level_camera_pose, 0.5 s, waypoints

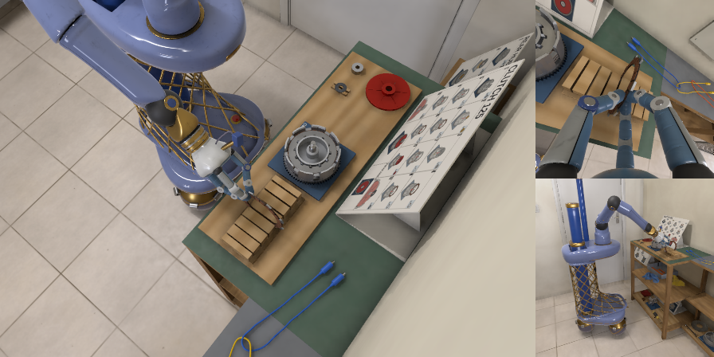R -94 904 377, 61 61 -50, -63 -1 -78, 0, tips 0 -8 147, 6 5 146, -6 5 146. Base. Camera 1838, -4 91 41, 100 5 0
R477726344561561450437499422000t500500500i500500500m500500500 B500500500

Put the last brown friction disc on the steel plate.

R477716345562561451440496420011t500518489i488481487m512482487
